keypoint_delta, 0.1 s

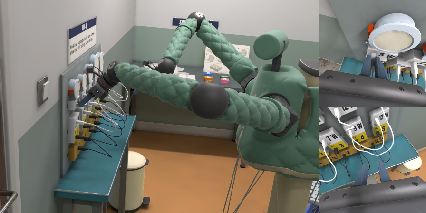R -74 583 1893, -69 71 17, 23 0 97, 28. L -281 528 1486, -69 72 5, 6 -1 100, 12. Base. Camera 1591, 3 33 94, 100 -8 0

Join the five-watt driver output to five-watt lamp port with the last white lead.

R498501500500501501500501501 L496502499496496488497496512 B500500500
